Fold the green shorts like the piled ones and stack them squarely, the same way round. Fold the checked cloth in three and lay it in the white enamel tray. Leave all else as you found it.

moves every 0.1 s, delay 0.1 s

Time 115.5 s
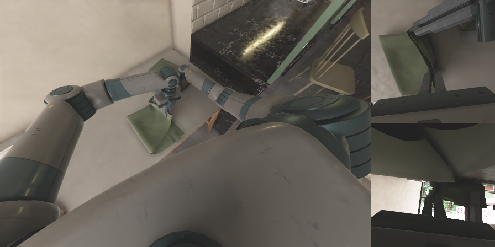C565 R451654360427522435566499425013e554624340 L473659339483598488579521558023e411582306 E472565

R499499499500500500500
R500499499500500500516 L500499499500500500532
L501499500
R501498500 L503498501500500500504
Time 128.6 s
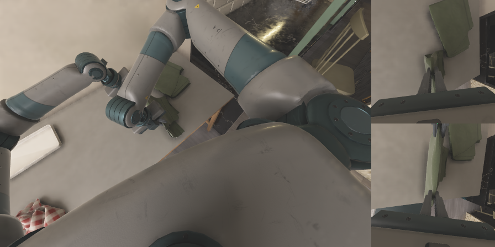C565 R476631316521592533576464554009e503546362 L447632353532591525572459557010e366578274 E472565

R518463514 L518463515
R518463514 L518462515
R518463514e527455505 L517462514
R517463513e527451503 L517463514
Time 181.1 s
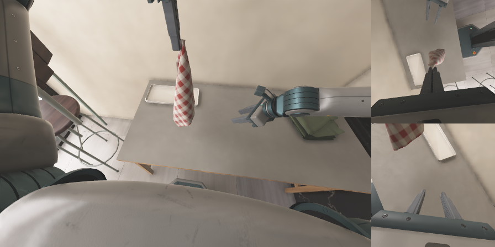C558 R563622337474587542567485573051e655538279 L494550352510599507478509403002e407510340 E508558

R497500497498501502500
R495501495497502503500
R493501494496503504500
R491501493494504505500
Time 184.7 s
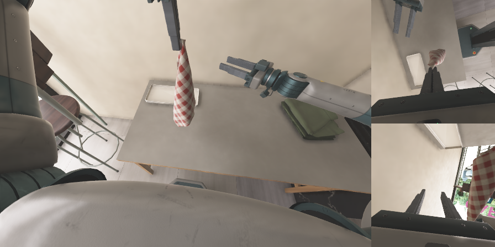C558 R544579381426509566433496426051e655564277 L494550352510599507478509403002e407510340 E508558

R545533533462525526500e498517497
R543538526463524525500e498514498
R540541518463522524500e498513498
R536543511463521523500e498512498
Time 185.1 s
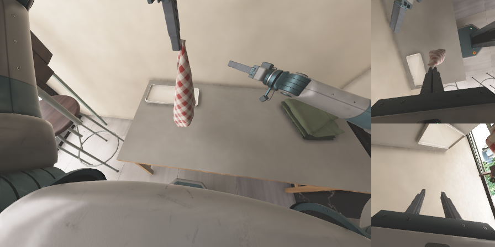C558 R559590392442521578425448459051e655569276 L494550352510599507478509403002e407510340 E508558

R531546503463520523500e498512498
R526546497464519522500e498512498
R521545491464517522500e498511498
R515543485464516522500e498511498
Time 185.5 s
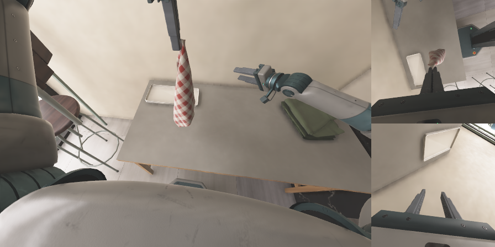C558 R570605394451541577439421503051e655573274 L494550352510599507478509403002e407510340 E508558

R510541480465514521500e498510498
R505537475466513521500e498511497
R502532472467511520500e498509498
R498527470468510520500e497510499
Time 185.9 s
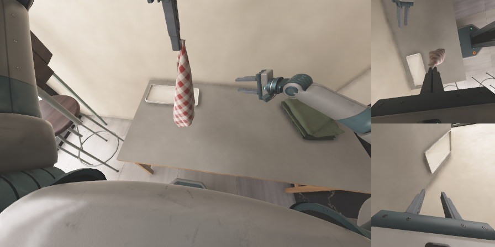C558 R574619387451558565464418545051e654576273 L494550352510599507478509403002e407510340 E508558

R494522469469508519500e498509498
R491518468470507519500e498509498
R489512468472506519500e498509498
R488507468473505518500e498509498
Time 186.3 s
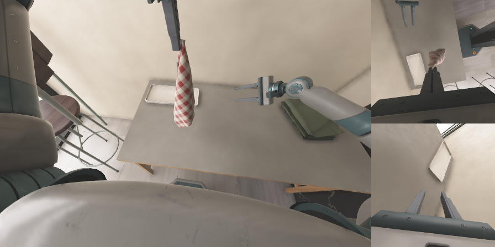C558 R572627377442566548487434574051e654579271 L494550352510599507478509403002e407510340 E508558

R488503469475504517500
R487499470477503516500
R488496472478503516500
R488493474480502515500
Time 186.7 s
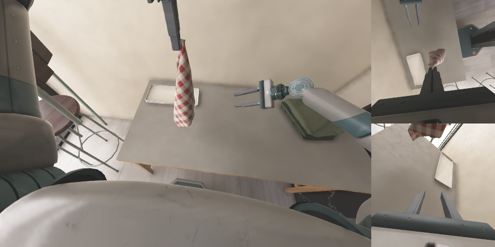C558 R568628366430564531504460591051e654581269 L494550352510599507478509403002e407510340 E508558

R489491476481501514500
R490489478483500513500
R491489480485500512500
R491489482487500511500
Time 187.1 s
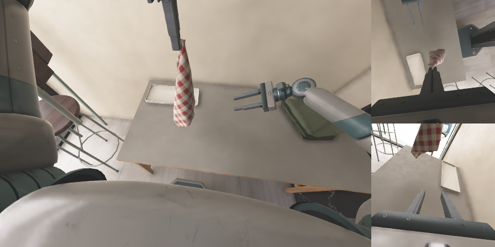C558 R565625359421558519510481598051e654583268 L494550352510599507478509403002e407510340 E508558

R492488485488500510500
R494488487490500509500
R495489489491499508500
R496491491493499506500
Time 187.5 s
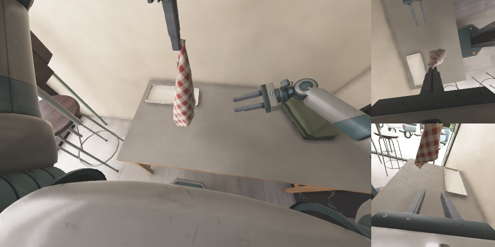C558 R563622355415551513511493599051e654584268 L494550352510599507478509403002e407510340 E508558

R496493493495499505500
R497495494497500503500
R498496496498500502500
hold
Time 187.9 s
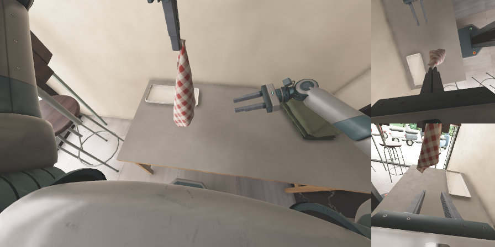C558 R563620353412547510511499599051e654584267 L494550352510599507478509403002e407510340 E508558

hold
hold
R497499498 L498499500499496500500
R496499497500501500500 L498499501499491500500
R494499496500502500500 L498499502498485500500
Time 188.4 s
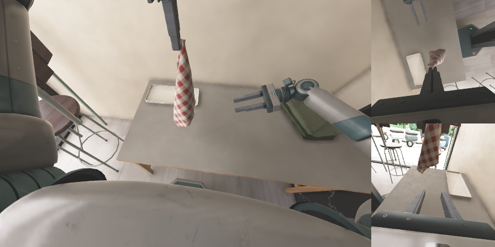C558 R562620353412547509511500599051e654584267 L494550352510599507479509403002e407510340 E508558

R494499495500503500500 L498499503498481501500
R493499495500503500500 L498499503498478501500
R493499495500503500497 L498499504498477501500
R492499495500503500500 L498498504498477501500
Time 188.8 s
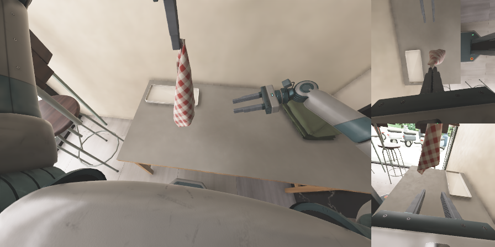C558 R560620351412547512514500599050e655584265 L494550354508600506502506400002e408508339 E508558

R492498495500503500500 L498499504498477501500
R491499495500503500500 L498499504498477501500
R491499495500503500500 L498499504498477501500e504492498
R491499495500503500500 L498499504498477501500
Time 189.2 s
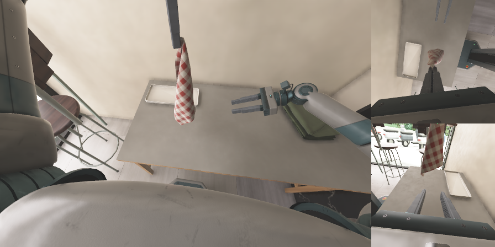C558 R558620350413547515517500599048e655584264 L494550355505600505525504403002e410506339 E508558

R492498495500503500500 L499499504498477501500
R492499495500503500500 L499499504498477501500
R492499495500503500500 L499499504498477501500
R491499495 L499499504498477501500
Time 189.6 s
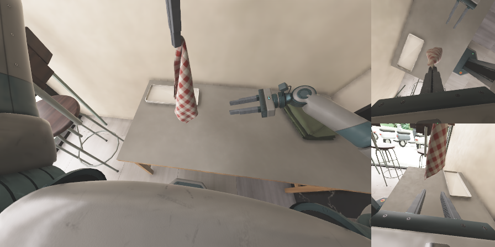C558 R555620349414547518521500598048e656584262 L494550357502600503552501415002e412503338 E508558

R491499495500503500497 L499499504498476500500
R491499495500503500497 L499499504498476500500
R491499495500503500500 L499499504498477500500
R491498496500503500500 L499499503498477501500
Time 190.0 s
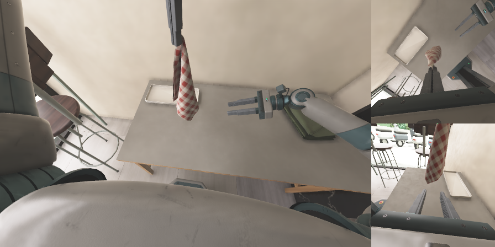C558 R553620347414547521524500597045e657583261 L494550359501600501573500432002e413502338 E508558

R491498496500503500500 L499499503499477501500e505493498
R492499496500503500500 L499499504500477501500
R491499495 L499499504500477500500
R491499496500503500500 L499499503500477500500
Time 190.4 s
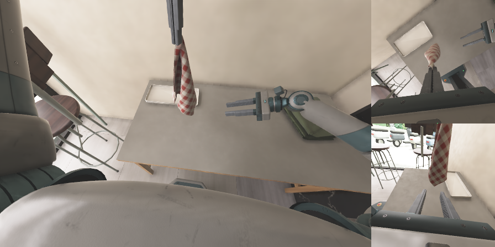C558 R551620346415547523527501596045e657583261 L494550360500600500587500451002e414500337 E508558

R491499496 L499499503500477500500
R491499496501503500500 L500500504500477500500
R491499496501503500500 L500499504500476499500
R491499496500503500500 L500499504500476499500e503494498
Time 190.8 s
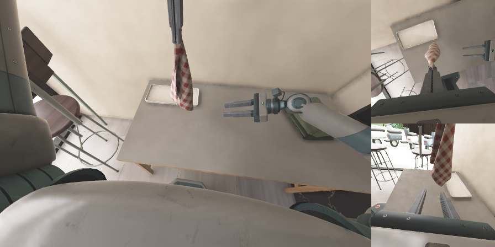C558 R548620345415547526530501596045e657583260 L494550362500600500597500475002e414498337 E508558

R491499496500503500500 L500499503500476500500e503493497
R490498496500503500500 L500499503500477500500
R490499496500503500497 L500499503501477500500
R491499497500503500500 L501499504501477500500
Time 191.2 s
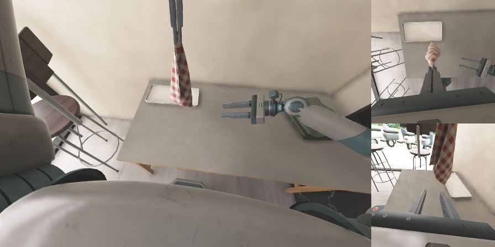C558 R545620344416547529533500594045e657583260 L495550363500600499600500503002e415496336 E508558

R490499496500503500500 L500499504500477500500
R491499496 L500499504500477500500
R490499496500503499500 L501499503500477500500
R490499497500503499500 L501499503500477500500
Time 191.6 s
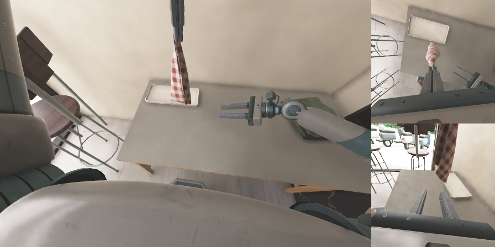C558 R542620343417547532536500593042e657583261 L495550365500600499596500529002e416495335 E508558

R490499497500503500500 L501499503500477500500e505494498
R491499497500502500500 L500499503500479500500
R492499497500502500500 L500499503501482500500
R494499497 L500499501501486500500
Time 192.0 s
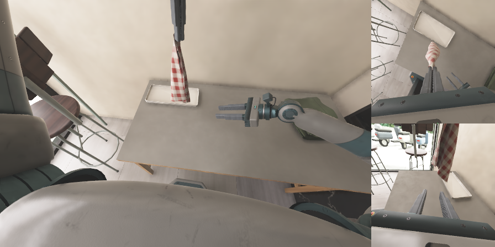C558 R539620342419547534539500592042e657583262 L496550366500600499583500555002e418492334 E508558

R495499498500501500500 L500499501500490500500
hold
hold
R498499499
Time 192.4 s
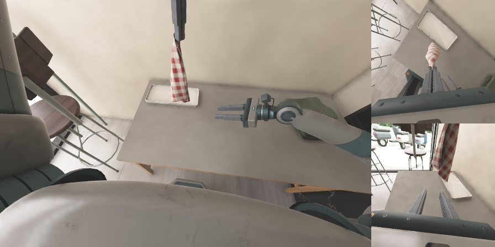C558 R538620342419547535540500592042e656583262 L496550367500600499577500564002e418492334 E508558

hold
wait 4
L498499498
hold
hold
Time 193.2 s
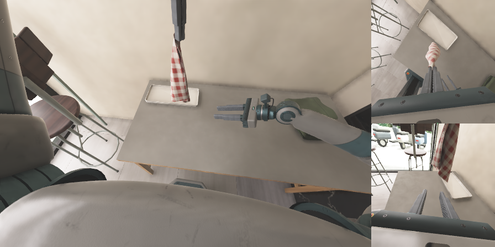C558 R538620342419547535540501592042e656583262 L496550367500600499577501564002e418492334 E508558

hold
hold
hold
hold
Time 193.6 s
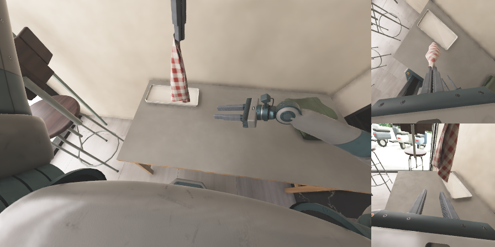C558 R538620342419547535540501592042e656583262 L496550367500600499577501564002e418492334 E508558

hold
hold
hold
hold
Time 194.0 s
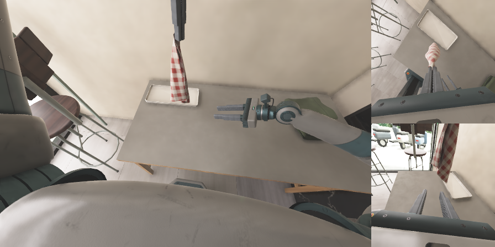C558 R538620342419547535540501592042e656583262 L496550367500600499577501564002e418492334 E508558

hold
hold
hold
hold
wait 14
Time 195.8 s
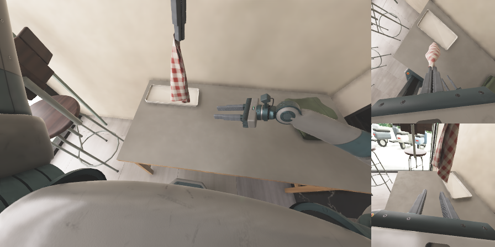C558 R538620342419547535540501592042e656583262 L496550367500600499577501564002e418492334 E508558

hold
hold
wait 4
R496499504501498502500
R493499510502495504497
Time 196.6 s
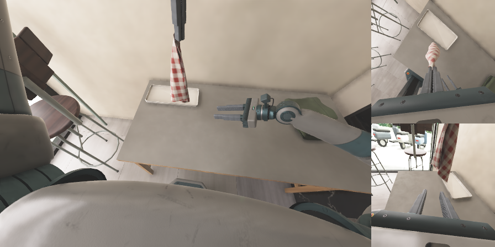C558 R538620342419547535540501592042e656584262 L496550367500600499577501564002e418492334 E508558

R488498516502492507500
R484497521503490508500
R480496522503488510500
R477496521504488511500
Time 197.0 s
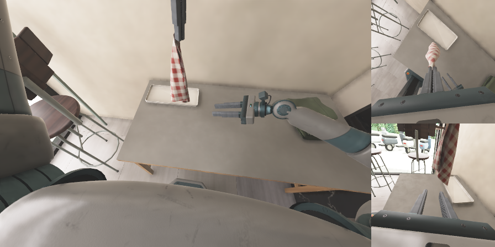C558 R535620347414541530533501594039e653588266 L496550367500600499577501564002e418492334 E508558

R474496519504487511500
R471496516504487511500e465533528
R467495515503488511500e462531530
R463496514502489511497e460528531
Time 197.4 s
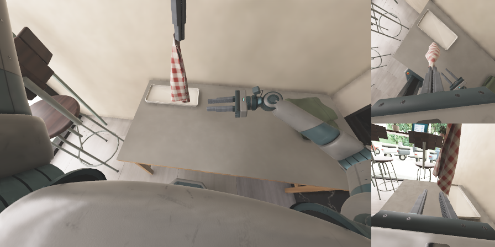C558 R527619353406529517518500598039e643599274 L496550367500600499577501564002e418492334 E508558

R464496511501490510497
R468497508501492508500
R475497505501494505500
R482498503501496504500
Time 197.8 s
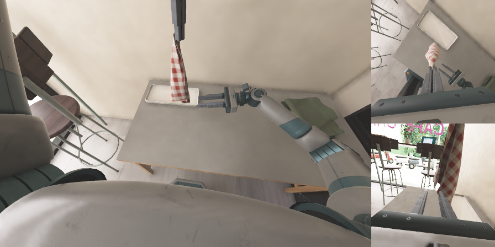C558 R516618357402517506506500600036e631608283 L496550367500600499577501564002e418492334 E508558

R489499501
R494499500500499501500
hold
hold
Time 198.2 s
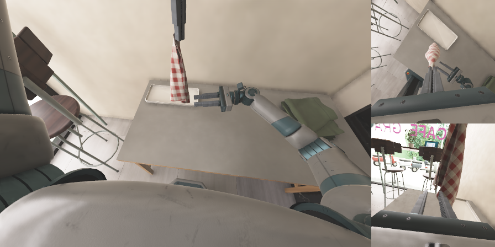C558 R511618359401514502502500600036e626610287 L496550367500600499577501564002e418492334 E508558

hold
R497500500
R494501501500499501500
R489502502500498502500
R485503502500497503497
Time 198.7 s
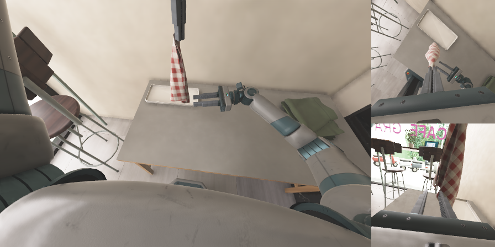C558 R510618359401514502502500600036e625611287 L496550367500600499577501564002e418492334 E508558

R482502502
R482502502
R481502500500499501500
R482502500e488502509
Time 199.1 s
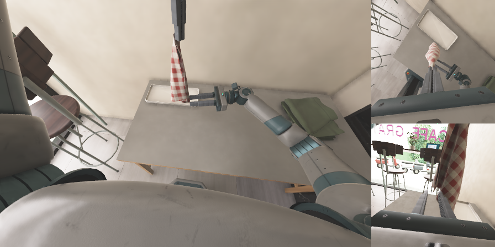C558 R505619360401511499499500600033e620613290 L496550367500600499577501564002e418492334 E508558

R483501499
R486500499500500500497
R489500499
R492500498
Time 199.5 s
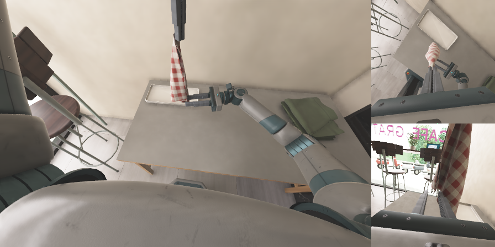C558 R500620360401510498498500600031e617614292 L496550367500600499577501564002e418492334 E508558

hold
hold
R499499499
hold
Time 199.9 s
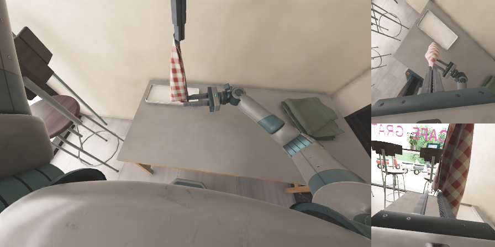C558 R498620360401510498498500600030e616614292 L496550367500600499577501564002e418492334 E508558

hold
hold
hold
hold
hold
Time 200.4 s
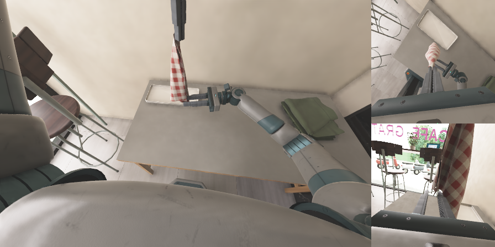C558 R498620360401510498498500600030e616614292 L496550367500600499577501564002e418492334 E508558

hold
hold
R499499499500500500485
R499498499500500500470
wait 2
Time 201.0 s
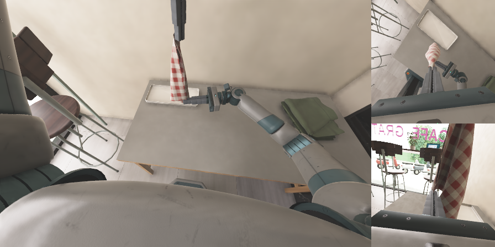C558 R498620360401510498498500600002e615614292 L496550367500600499577501564002e418492334 E508558

hold
hold
hold
hold
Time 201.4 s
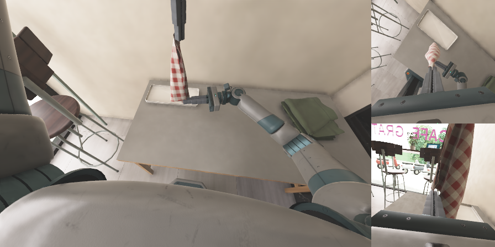C558 R498620360401510498498500600002e615614292 L496550367500600499577501564002e418492334 E508558

hold
hold
hold
hold
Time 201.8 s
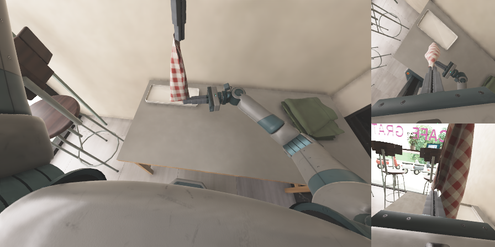C558 R498620360401510498498500600002e615614292 L496550367500600499577501564002e418492334 E508558

hold
hold
hold
hold
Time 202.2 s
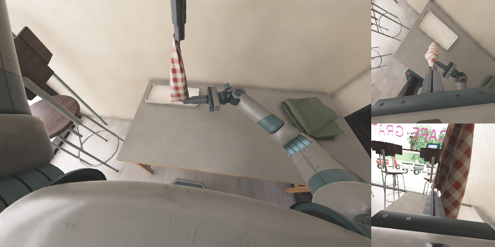C558 R498620360401510498498500600002e615614292 L496550367500600499577501564002e418492334 E508558

hold
hold
hold
hold
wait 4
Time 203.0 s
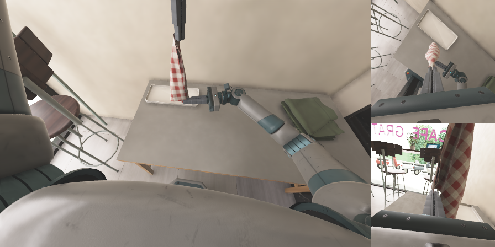C558 R498620360401510498498500600002e615614292 L496550367500600499577501564002e418492334 E508558

hold
hold
hold
hold
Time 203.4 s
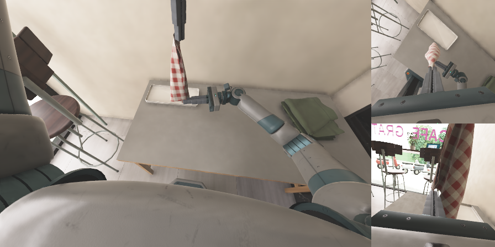C558 R498620360401510498498500600002e615614292 L496550367500600499577501564002e418492334 E508558

hold
hold
R506497499500501498500 L498499499
R512495499500501496500 L496500500501502500500
R520491499500502493500 L494500501501504500500
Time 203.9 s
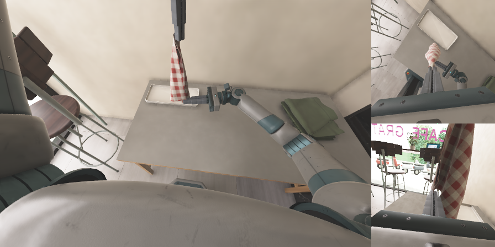C558 R498620360401511498498500600002e616614292 L496550367500600499577501564002e418492334 E508558

R526488499500502491500 L493500501500506500500
R530486500500502490500 L492501501500507500500
R531486500500502490500e528469501 L491502502500507500500
R531486500500502490500 L490502502501508500500
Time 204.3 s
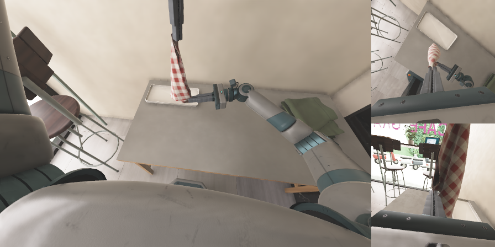C558 R506616360402520501501500600002e624607292 L494550367500600500580500559002e416493334 E508558

R530485500500502489500 L490503502501508500500
R530483500500502489500 L489503502501508500500
R530483500500502488500 L489505502500509500500
R530483501500503486500 L489507502500510499500e489507501
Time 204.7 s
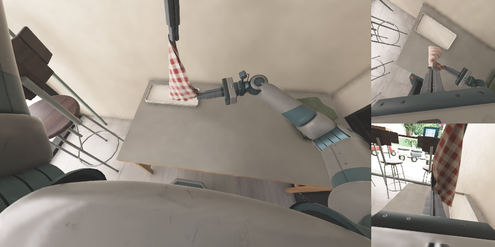C558 R516612360405531503504500600002e633596291 L491551369500600501586500552002e413494334 E508558

R530483502499503485500 L489509502501511498500
R529482502499502484500 L488512502501511497500
R529482502499502484500 L488514502501511496500
R527481503499502483500e510459508 L488517502501512496500
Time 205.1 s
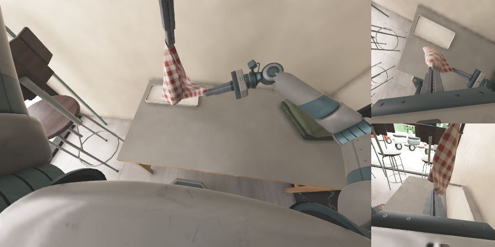C558 R527606361413548506507500600002e641581292 L487556370502600501592497540002e407499334 E508558

R525481504498502483500e507459510 L488520503501512496500
R522480504498502483500 L488522503502512496500
R518481504498502483500 L489522502502512496500
R514480504499502483500 L490522502501512496500
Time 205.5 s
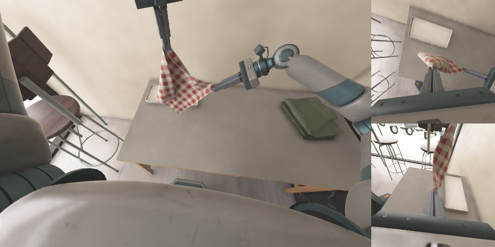C558 R536600363423564507509500600002e643568295 L483562371507600502596493527002e400505334 E508558

R510479504499502483500 L491522502501513497500
R508479504498502483500 L491524502500513497500
R506479504498502483500 L492526502501513496500
R505478504498502483500 L492527501500513496500e486521501
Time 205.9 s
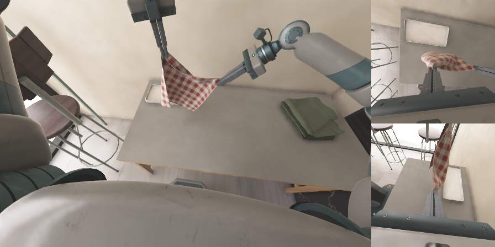C558 R539594364435576507511500599002e641559299 L481569372511599502598489514002e396510335 E508558

R505478504498502483500 L492528501501513496500
R503479503498501485500 L493525501501511497500
R502483502498501487500 L494522501501509497500
R501487502499501490500 L496517501500507498500
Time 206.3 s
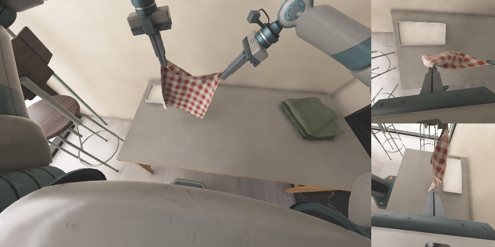C558 R541587366451587506513500599002e636548306 L478578373515599500599485500002e392517335 E508558

R501490501500501493500 L498513500500506498500
R501494500500501495500
hold
R500498499500500499500
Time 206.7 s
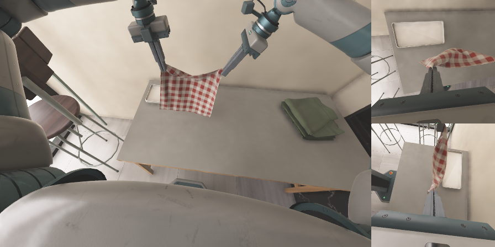C558 R541584367460591506514500599002e632543309 L477584373518598499598482492002e390521335 E508558

hold
hold
hold
R500499498
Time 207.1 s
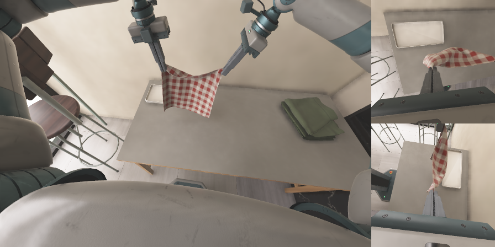C558 R541584367460592506514500599002e631542310 L477584373518598499598482492002e389521335 E508558

hold
L501499499
hold
hold
